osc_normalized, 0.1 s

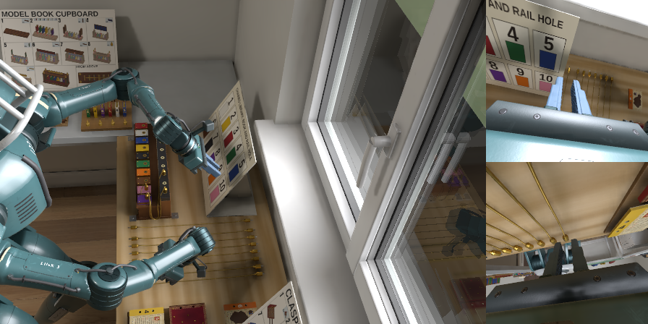R 409 -69 36, -70 -12 -70, 17 -99 0, 17. L 580 188 218, 64 11 -76, 17 -99 0, 16. Base. Camera 576 -943 1349, 5 72 -69, 100 1 8

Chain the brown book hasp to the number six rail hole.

[-0.031, -0.005, -0.032, 0.000, 0.000, 0.000, 0.70, 0.000, 0.000, 0.000, 0.000, 0.000, 0.000, 0.70, 0.000, 0.000, 0.000]
